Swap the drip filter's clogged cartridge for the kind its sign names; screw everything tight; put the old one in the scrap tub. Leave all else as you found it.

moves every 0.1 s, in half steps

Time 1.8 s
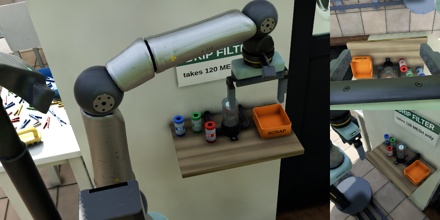C539 R541659440500600500401500484110e456615411

hold
R496504516
R492508541
R487512570
R484516588
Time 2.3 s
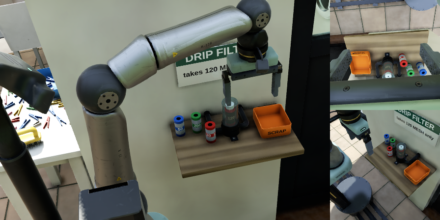C539 R539660448500600500401500484110e457615412

R483518598
R483518598
R481518597
R480518599
R482518600500502500500
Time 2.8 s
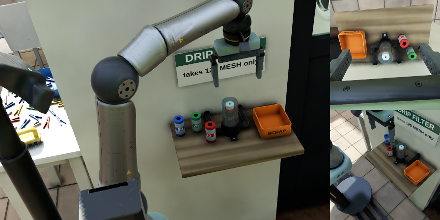C539 R534665476500600500401500484110e463616420

R483518598
R483518596
R483518593
R485516578
R488510557
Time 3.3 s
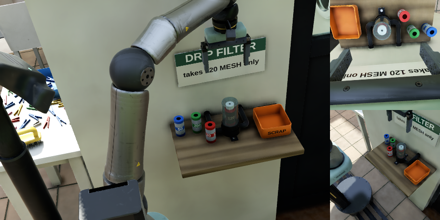C539 R529670501500600499401500485110e471619433

R494506533
hold
R499500501
hold
R500500500501500499470
